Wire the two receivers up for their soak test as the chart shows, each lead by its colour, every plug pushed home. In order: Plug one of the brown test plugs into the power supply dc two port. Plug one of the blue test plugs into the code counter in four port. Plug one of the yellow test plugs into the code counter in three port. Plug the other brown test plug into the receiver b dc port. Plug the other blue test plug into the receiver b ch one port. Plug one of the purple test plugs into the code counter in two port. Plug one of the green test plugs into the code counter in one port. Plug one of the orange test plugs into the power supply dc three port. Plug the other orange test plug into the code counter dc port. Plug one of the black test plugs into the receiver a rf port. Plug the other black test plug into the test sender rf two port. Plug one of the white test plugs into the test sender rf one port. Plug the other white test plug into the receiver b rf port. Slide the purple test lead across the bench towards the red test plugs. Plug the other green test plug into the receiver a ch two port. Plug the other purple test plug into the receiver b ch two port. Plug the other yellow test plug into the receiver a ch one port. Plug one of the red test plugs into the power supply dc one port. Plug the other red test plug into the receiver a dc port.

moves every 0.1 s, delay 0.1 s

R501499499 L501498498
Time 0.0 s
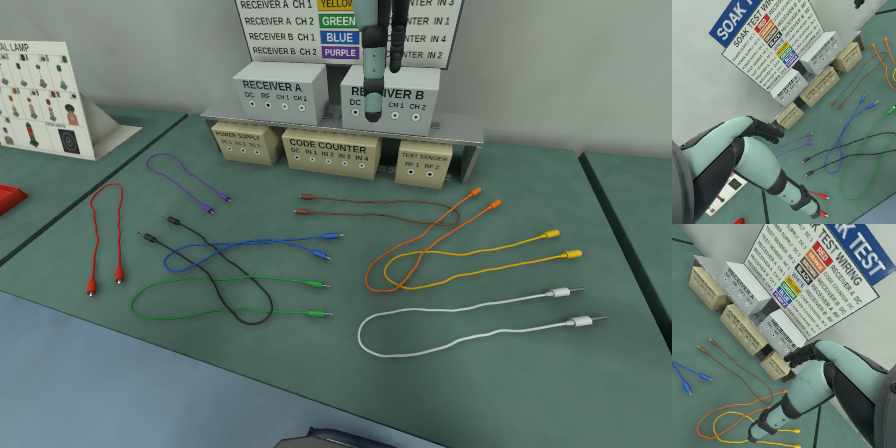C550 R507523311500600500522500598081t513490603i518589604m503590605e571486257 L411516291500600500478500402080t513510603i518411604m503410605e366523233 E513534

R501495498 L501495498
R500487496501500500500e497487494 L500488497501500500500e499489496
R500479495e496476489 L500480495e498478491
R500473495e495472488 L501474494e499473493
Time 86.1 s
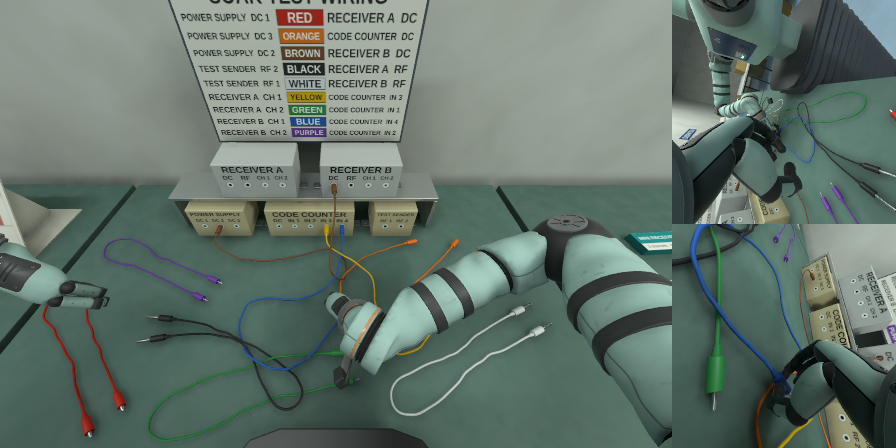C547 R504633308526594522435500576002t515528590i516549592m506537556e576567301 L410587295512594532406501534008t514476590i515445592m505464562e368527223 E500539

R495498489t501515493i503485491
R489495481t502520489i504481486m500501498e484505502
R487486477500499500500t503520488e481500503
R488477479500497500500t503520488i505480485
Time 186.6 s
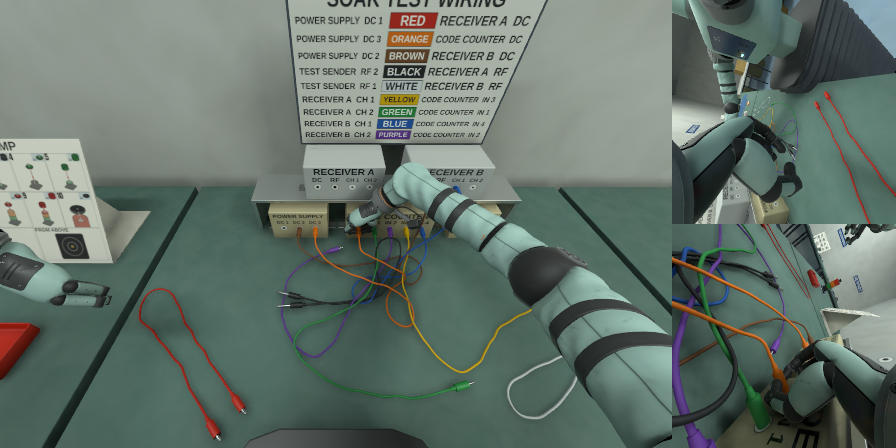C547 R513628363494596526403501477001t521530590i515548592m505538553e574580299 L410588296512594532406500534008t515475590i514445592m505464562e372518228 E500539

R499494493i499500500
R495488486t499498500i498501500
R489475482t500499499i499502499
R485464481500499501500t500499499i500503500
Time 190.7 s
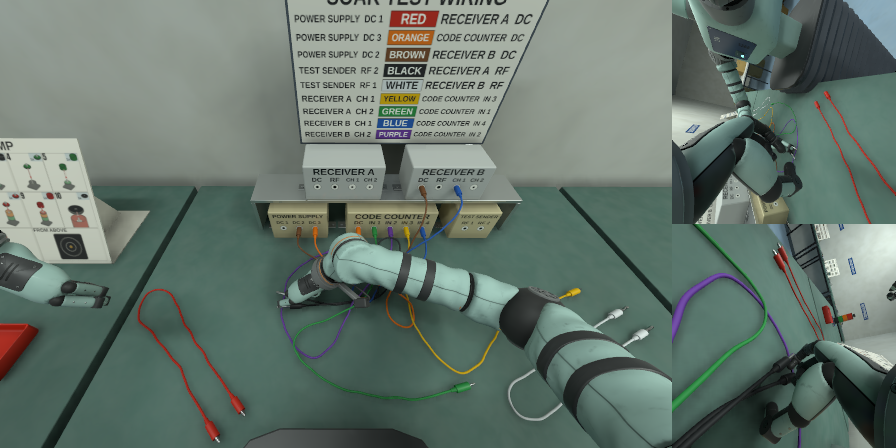C547 R479637319486594532408500461034t513507592i512571593m505536563e573594289 L410587295512594532406501534008t515475590i514445592m505464562e372517226 E500539

R503499496500486500500
R502499496500488500500
R501498498500492500500
R501498499500496500500
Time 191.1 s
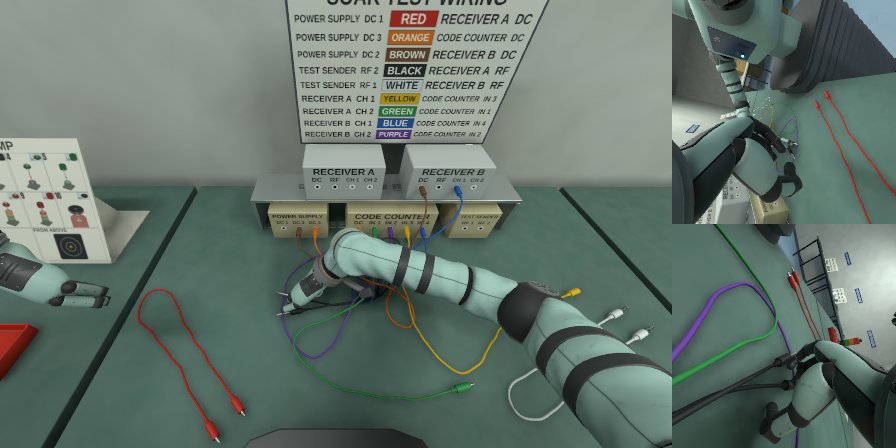C547 R479637318480594529418500443034t513507592i512571593m505536563e572593291 L410587295512594532406501534008t515475590i514445592m505464562e372517226 E500539

hold
hold
hold
Rt500503498i500497498
Rt501509498i501492498
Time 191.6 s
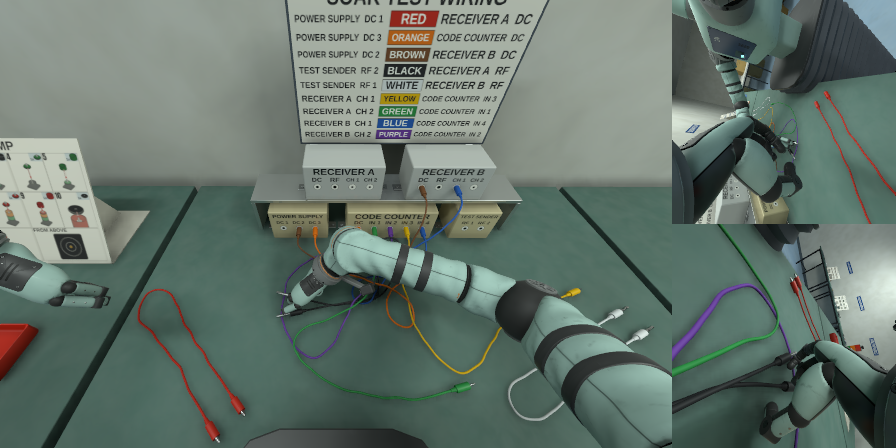C547 R479637318479594528420500440034t513507592i512571593m505536563e571592291 L410587295512594532406500534008t515475590i514445592m505464562e372517226 E500539

Rt501512499i501488499
Rt501510500i501489500
Rt500502499i500498499
Rt500507498i501493497m500500498
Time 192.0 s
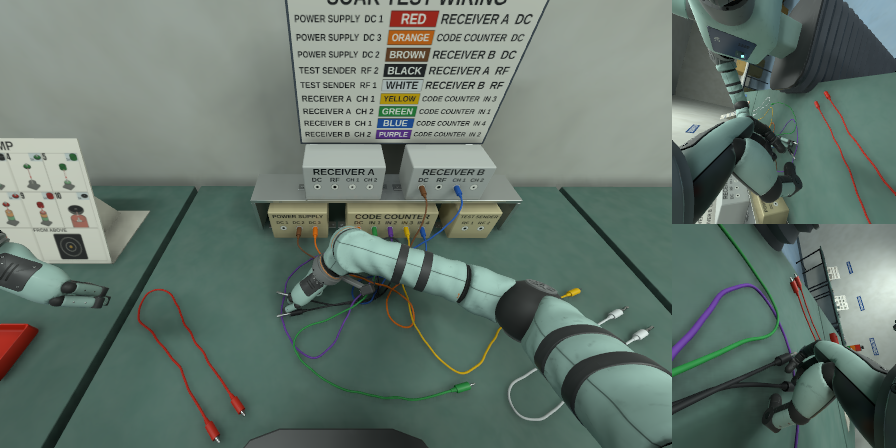C547 R479637318479594528420500440019t513517591i514561592m505536563e571592291 L410587295512594532406501534008t515475590i514445592m505464562e372517226 E500539

Rt501514494i502487493m500500497
Rt500496500i500499501m499500500
Rt501497501i500502502m500500501
Rt501495503i499506504
